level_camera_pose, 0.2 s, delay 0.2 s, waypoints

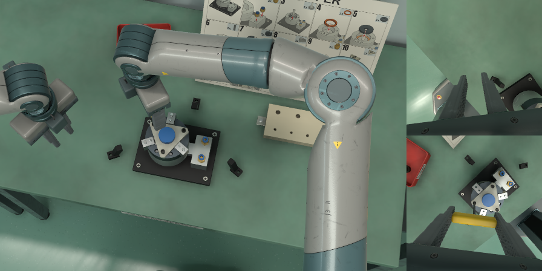R -101 1111 438, 0 100 0, 46 0 -89, 79. L -299 1169 396, 0 100 0, 66 0 75, 29. Base. Camera 1328, 1 95 32, 100 -1 0
R475778360500600500546500411079 L425792349500600500566500575029 B500500500

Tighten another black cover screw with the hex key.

R475777360500600500600500494069
